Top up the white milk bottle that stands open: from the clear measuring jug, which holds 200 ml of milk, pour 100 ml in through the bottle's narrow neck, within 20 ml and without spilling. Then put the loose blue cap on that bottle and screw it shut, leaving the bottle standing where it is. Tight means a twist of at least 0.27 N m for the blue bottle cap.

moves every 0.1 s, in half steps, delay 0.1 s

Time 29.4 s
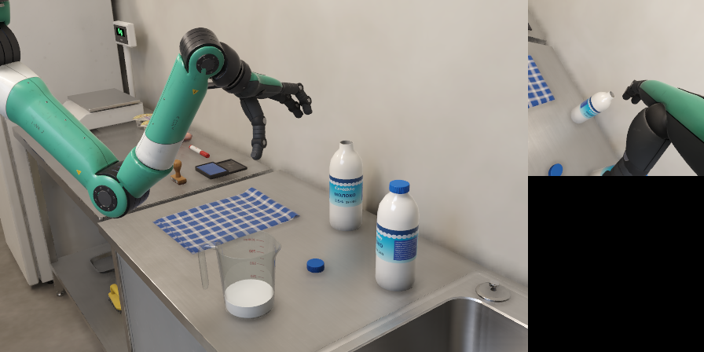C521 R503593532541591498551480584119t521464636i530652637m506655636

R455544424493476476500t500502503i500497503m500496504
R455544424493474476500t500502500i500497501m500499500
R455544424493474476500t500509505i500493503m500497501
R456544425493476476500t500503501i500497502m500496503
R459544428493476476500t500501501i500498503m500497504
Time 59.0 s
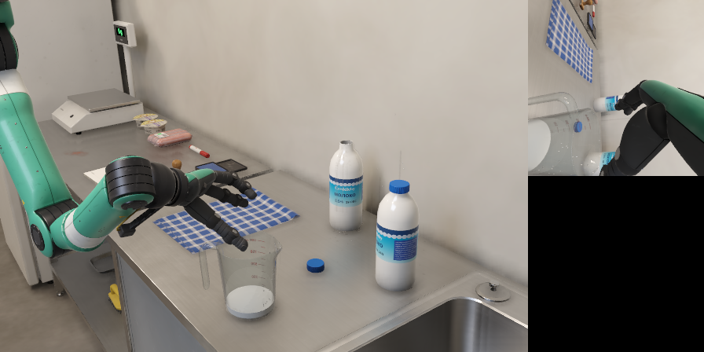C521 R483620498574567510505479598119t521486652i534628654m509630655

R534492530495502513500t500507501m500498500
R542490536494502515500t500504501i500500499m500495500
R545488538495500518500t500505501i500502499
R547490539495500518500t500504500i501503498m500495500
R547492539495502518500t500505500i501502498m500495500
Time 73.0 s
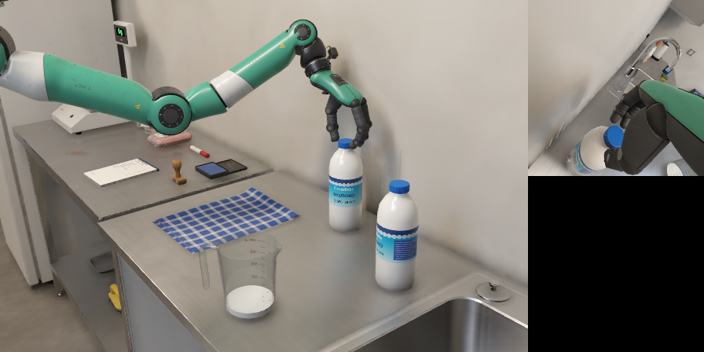C521 R545610583500600500565500424048t521524653i534592655m509593654

R498500499500434500500
R500500500502414501500
R499500497502406501500
R499498497503404499500
R498498499503404499500
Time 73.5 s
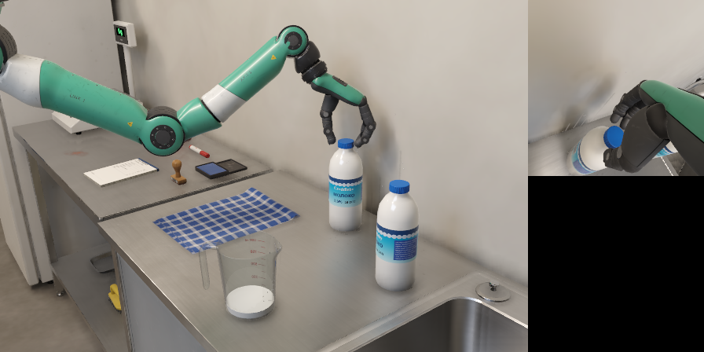C521 R544610583499600499598501479047t521524654i534592655m509592654

R499498497503404499500
R501498498502404501500
R501500498504408502500
R501498498504426500500
R499498497504446500500t500503500i500497500m500497500
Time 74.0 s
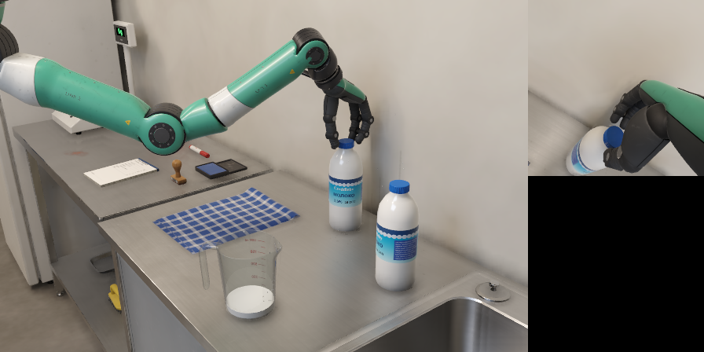C521 R544610582500600499577501564047t521524654i534592655m509592654

R498498499502470501500t500509500i500492500m500492500
R500498500t500512500i500488500m500488500
Rt500504500i500495500m500496500
Rt501508498i500498499m500497499
Rt502519495i499494498m500493497
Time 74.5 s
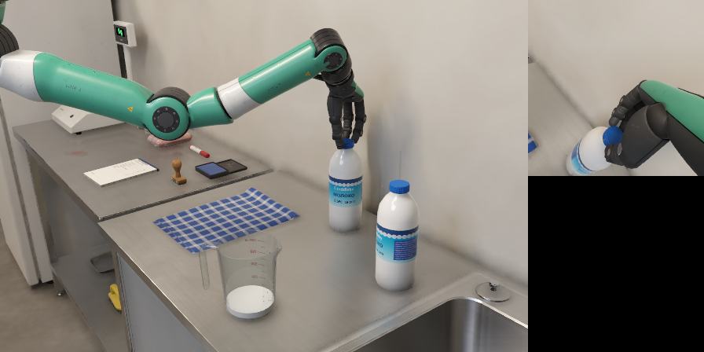C521 R544609582500600500558500581033t521531654i534584655m509584655

Rt503529491i498488497m499488495
Ri498487497m499487495
R500502500t503529491i498485496m499484494
R500508500i498484496
R497516501499500502500
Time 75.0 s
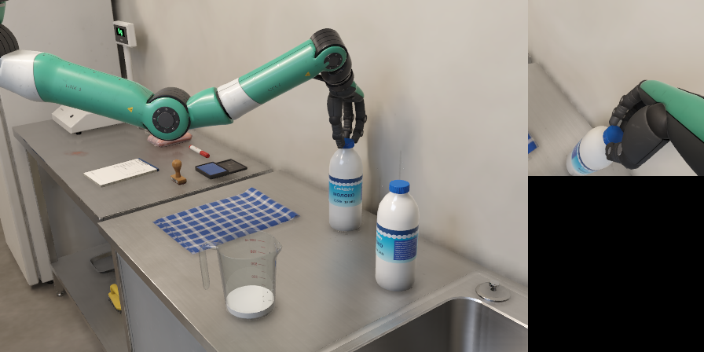C521 R544610582500600500558500581030t522534653i534584654m508584654

R497524501t503531489
R497530501501502503500
R497530501500512504500t503532489
R497530501498526504500
R497530501498546504500
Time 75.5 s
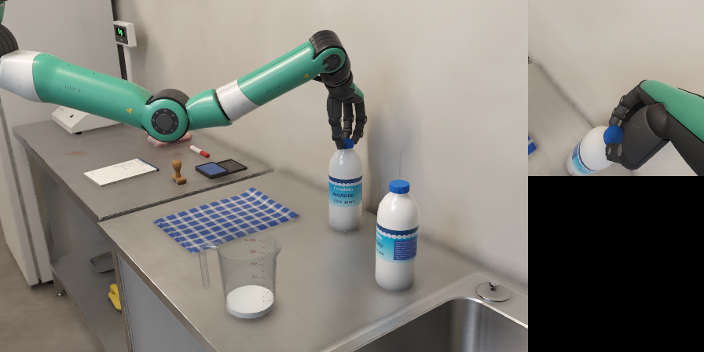C521 R544610582500600501562499579029t521533653i534583654m508583654

R497532501498560504500
R497532501498566504500
R497532501499568502500
R497532501498568504500
R497532501498566504500
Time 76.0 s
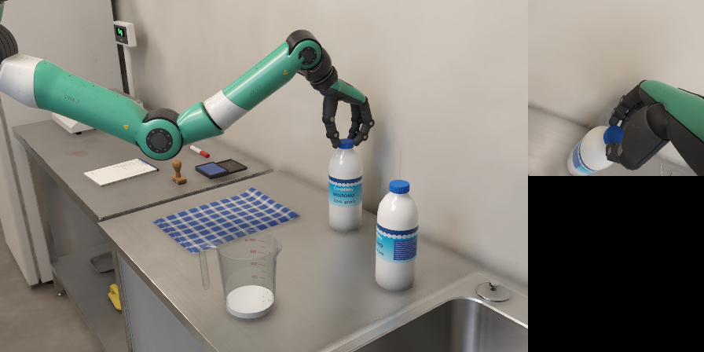C521 R544610582500600501593499536029t521533653i534583654m508583654

R497532501496566503500
R497532501496568503500
R497532501498568504500
R497532501498564504500
R497532501497546505500
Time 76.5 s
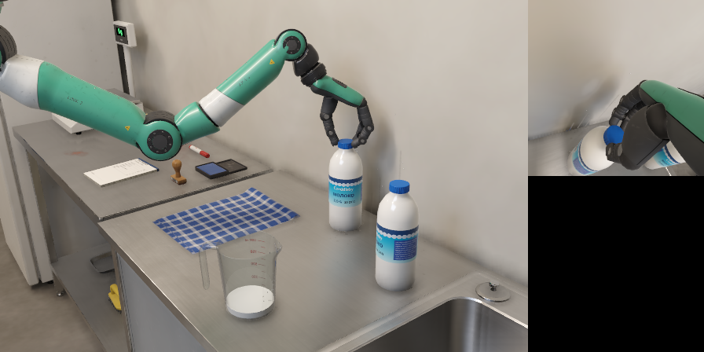C521 R544610582501600501597500474029t521533653i534583654m508583654

R497534501497528505500
hold
R497532501498504504500
hold
hold
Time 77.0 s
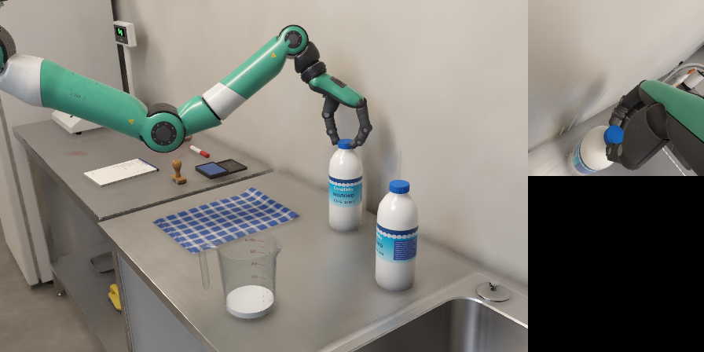C521 R544610583500600500588500452029t521533653i534583654m508583654

R498524499
R498514499499500502500
R500506500
R500500500t503524493i499489497m500489496
R500498500t501508498i499496499m500496499
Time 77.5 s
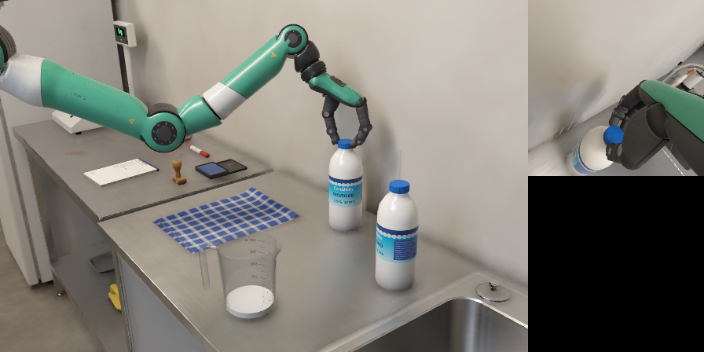C521 R544610583500600500588500452029t521534653i534583654m508583654

Rt500499500i500501500m500500499
Rt500499500i500501500m500501500
Rt500499500i500502500m500502500
Rt500499500i500502500m500502500
Rt500494500i500506500m500506500
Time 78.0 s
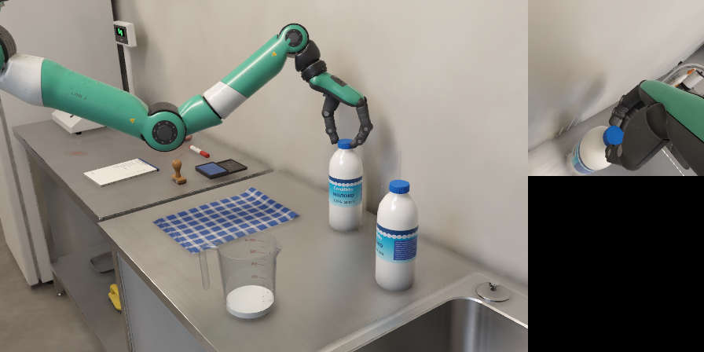C521 R544610583500600500588500452034t521531653i534585654m508585654

R500500500501500498500t500492500i500507500m500507500
Rt501494500i500505500m501504500
hold
R500498500500496500500t501500500
R500498500500480500500
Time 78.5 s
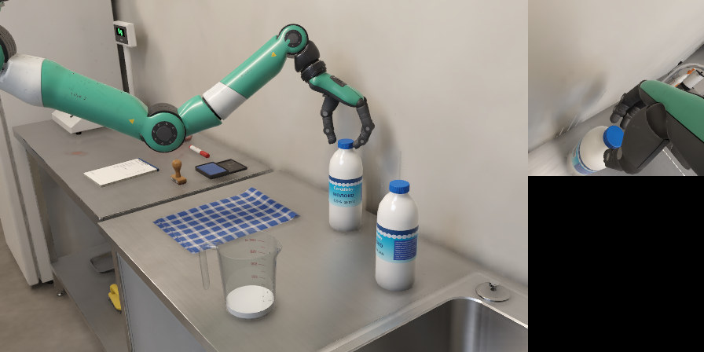C521 R544610583500600500588500452048t521524653i534592655m509592654

R500500500500460500500
R499502497500436500500
R499500497502418501500
R499498497502410501500
R501498498502408501500
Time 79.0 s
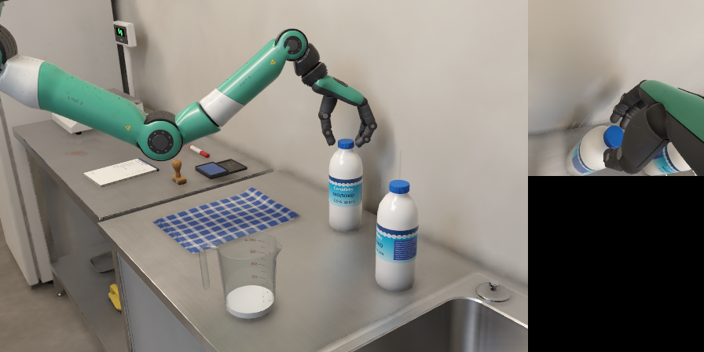C521 R544610583500600499600500496047t522524653i534592655m509592654

R501500498502406501500
R500498496503410499500
R499498497503426499500
R501498498502448501500t500502500i500497500m500498500
R500498500502472501500t500508500i500492500m500492500
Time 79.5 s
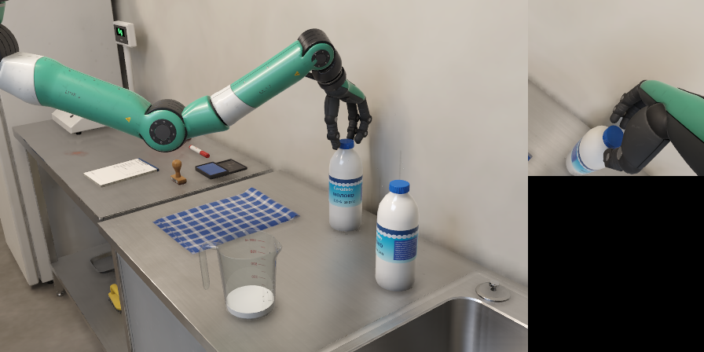C521 R544610582500600499571500571047t522524653i534592655m509592654

R500498500t500511500i500488500m500489500
Rt500511500i500489500m500489500
Rt500501500i499500500m500501500
Rt501512496i499497498m499497497
Rt502525492i498492496m499491495
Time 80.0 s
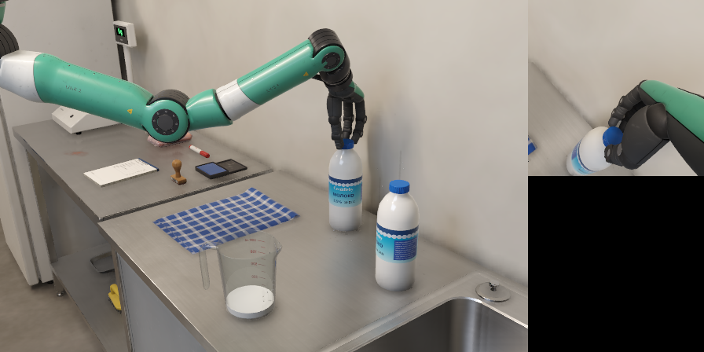C521 R544610582500600500561500579033t522530654i534583655m509584655

Rt503529491i498487496m499487495
R500500500
R498506499t503528491i498484496m500484495
R498516499
R497524501501500503500t502528491
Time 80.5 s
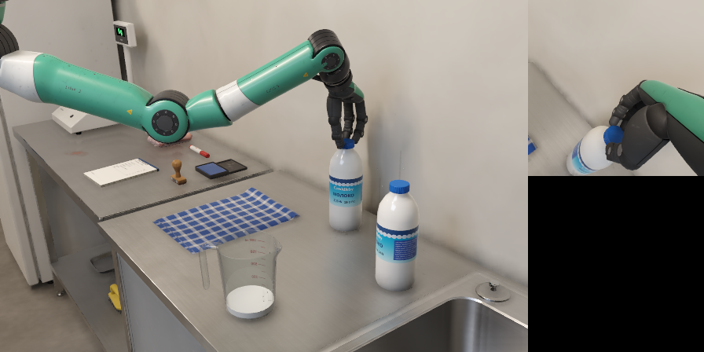C521 R544610582500600500561500579030t522534652i534584654m508584653

R497530501500502504500
R496532500500514504500
R496534500498528504500
R496540500498546504500
R496546500498560504500
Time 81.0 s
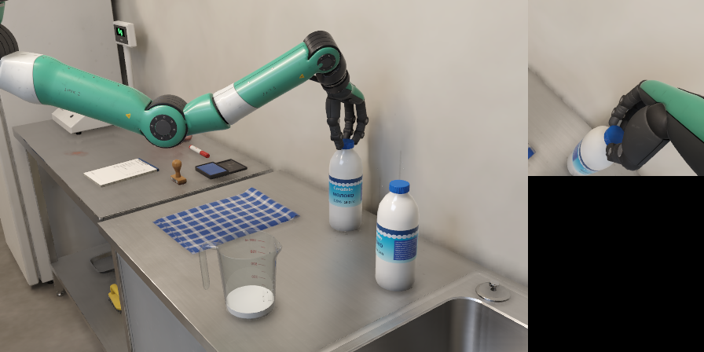C521 R544611582500600501570499572030t520533652i534583654m509584653

R496548500497556505500
R496550498499546506500
R495550497499542506500
R495550497497542505500
R494550499497542505500
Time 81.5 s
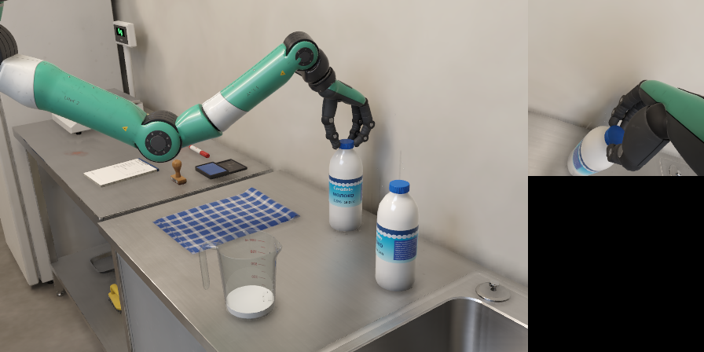C521 R544611583500600501595499532030t519533652i534582654m509584653

R495550497497540505500
R495550497496540507500
R495550497498542508500
R495550497499542506500
R493548496497542505500
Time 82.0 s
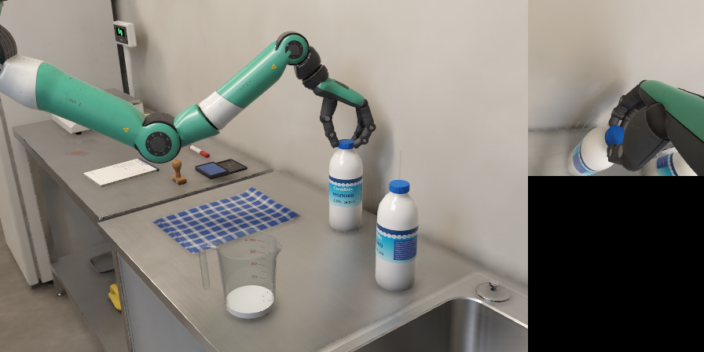C521 R544611583501600501600499495029t518533652i534581653m509584653

R493548496497542505500
R494548499499540506500
R494548499499532506500
R493546501499522506500
R493546501499512506500
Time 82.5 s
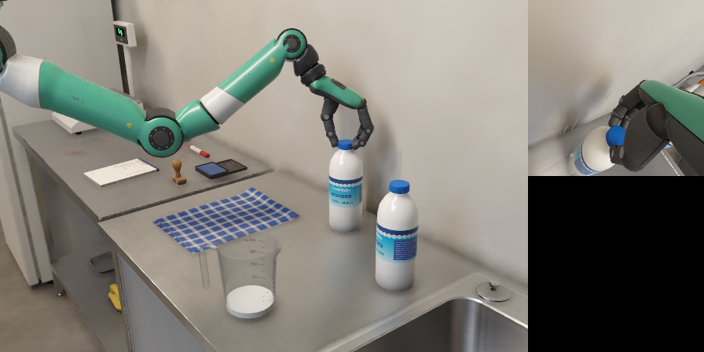C521 R545611582501600500592499461029t514533652i534580653m509585653

R493546501499506506500
hold
hold
hold
R493546501501504507500
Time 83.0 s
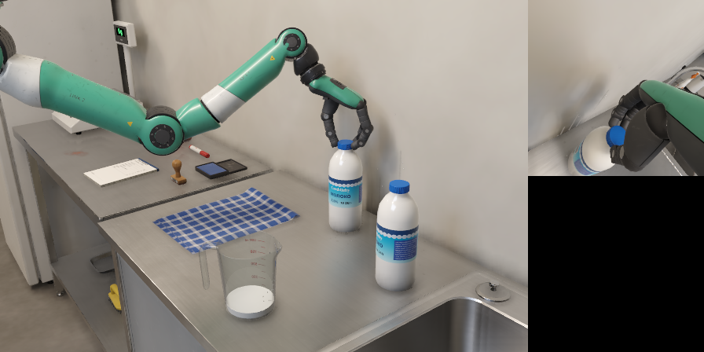C521 R544611582501600499590499456029t513533651i534580653m509585653

R493546501501516507500
R493546501501528507500
R493546501499536506500
R495546502499540506500
R495544502500534504500
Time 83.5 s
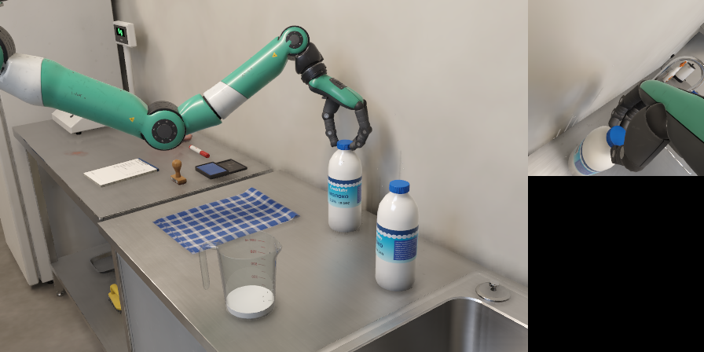C521 R544611582501600499581499441028t512533651i534579653m509585653

R495544502500524504500
hold
hold
hold
R496536500
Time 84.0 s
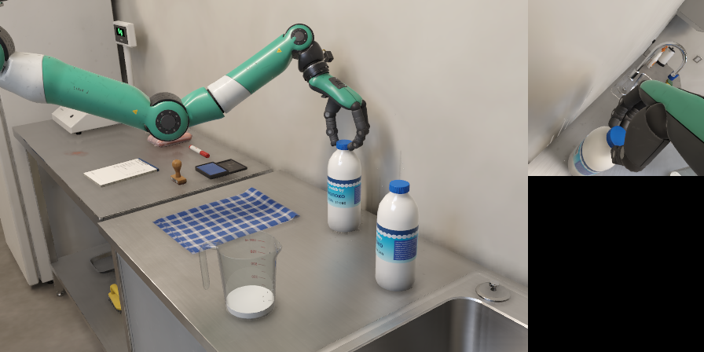C521 R544611582501600499570499428028t512533651i534579653m510585653

R496528500
R497518501501502503500
R499508502502502501500
R499502502
R500496500502500501500
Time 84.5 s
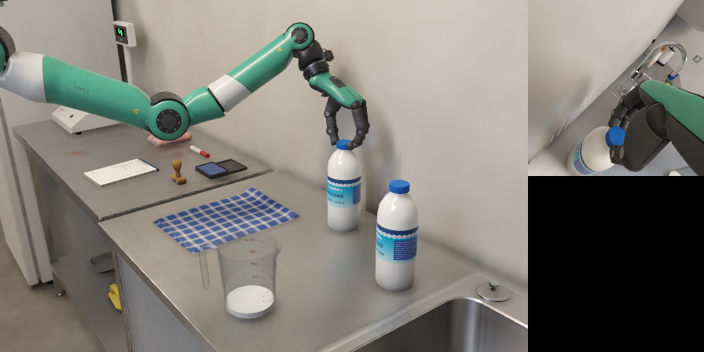C521 R544611583500600499570500428029t514533652i534580653m509584654

R500496500500490500500t507531490m499486495
R501496498500478500500
R500498500500464500500t503531490
R500498500501454498500
R498498499501450498500
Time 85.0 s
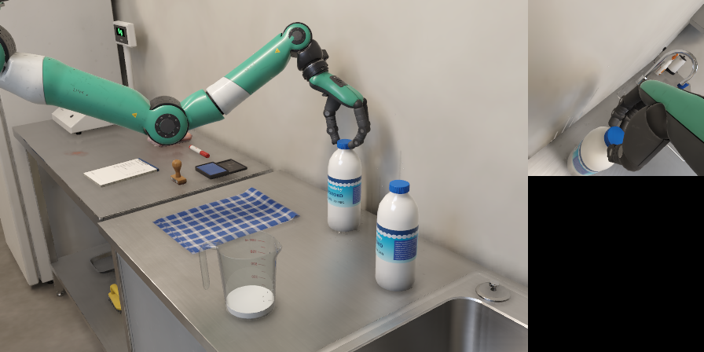C521 R544610583500600500580500440029t518532652i534581654m509584654

R499498497502452501500
R500498500502460501500t503530491
R501498498500470500500t502523493i498490497m500489496
R500498500500484500500t501508498i499497499m500496499
Rt501499500i500501500m500501500
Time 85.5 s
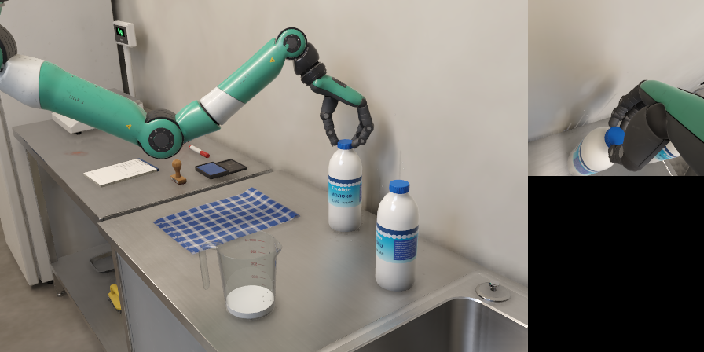C521 R544610583500600499597500477029t516533652i534581654m509584654

Rt501499500i500501500
Rt501499500i500502500m500501500
Rt501498500i500502500m500502500
Rt501494500i500506500m500506500
Rt503491501i500509501m500509500
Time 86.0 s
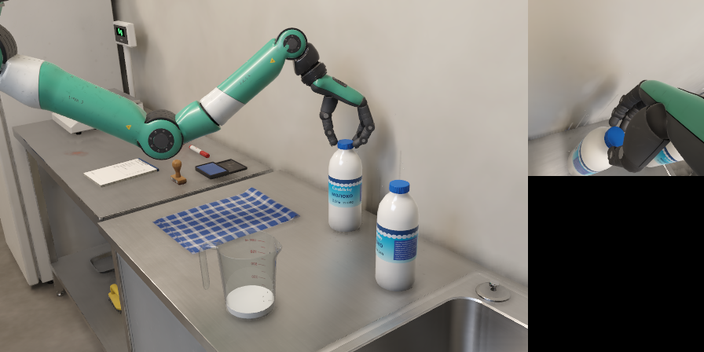C521 R544610582500600500598500479035t516530652i534584654m509587654

Rt504494501m500506500
Rm500502500
Rt502500500
hold
R500498500t501500500i500502500
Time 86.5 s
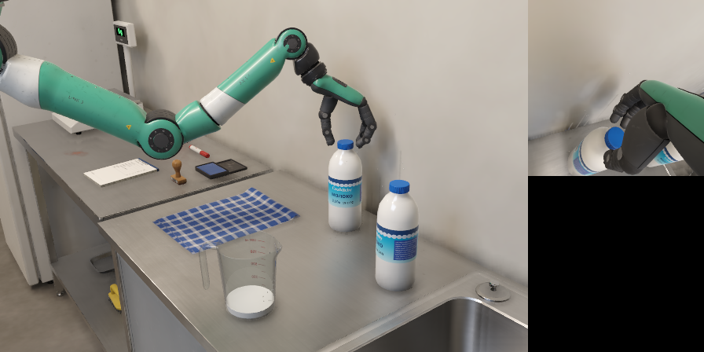C521 R544610583500600500598500478050t520522653i534592655m509594654

R498488499501500498500
R494476499501500494500t501498500i500503500m500502500
R483462498502500488500t500497500i500503500m500503500
R468454496501500480500
R446456494503500474500t500495500i500504500m500505500
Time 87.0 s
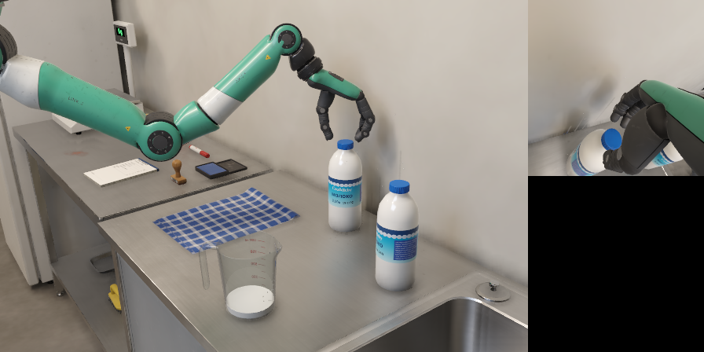C521 R543605582505600501598495478053t521521653i534595655m509595654

R431462493504500471500t500498500i500502500m500502500
R425468492504500471500t500494500i500506500m500506500
R426474490503500472500t500498500i500502500m500501500
R443482492502500479500t500495500i500504500m500504500
R463488496500500487500
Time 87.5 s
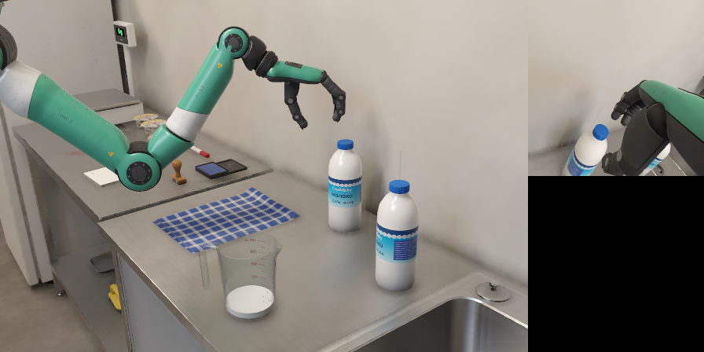C521 R526594580533594504592469478065t521515653i534601655m509601655

R483494498501500494500
hold
hold
hold
hold
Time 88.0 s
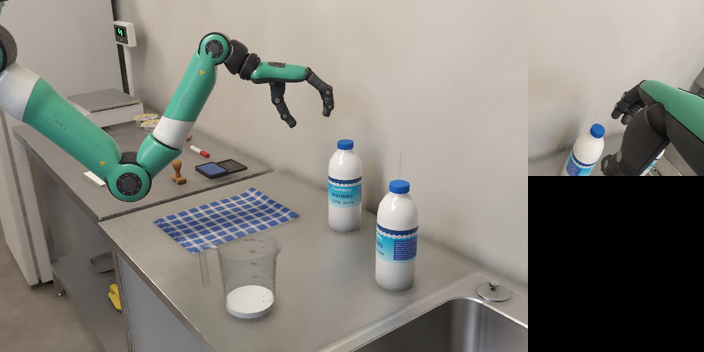C521 R521593580539592505590463478069t521513653i534603655m509603654

hold
hold
hold
hold
hold
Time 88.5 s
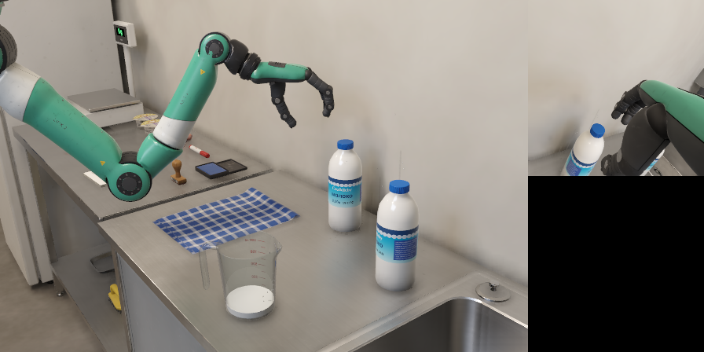C521 R522593580539592505590463478069t521513653i534603655m509603654

hold
hold
hold
hold
hold
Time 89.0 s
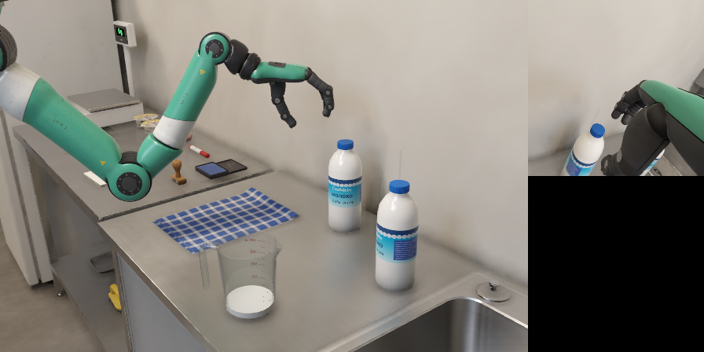C521 R522593580539592505590463478069t521513653i534603655m509603654

hold
hold
hold
hold
hold
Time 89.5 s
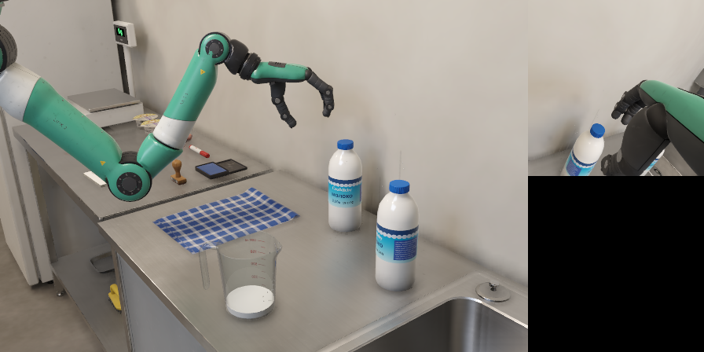C521 R522593580539592505590463478069t521513653i534603655m509603654

done
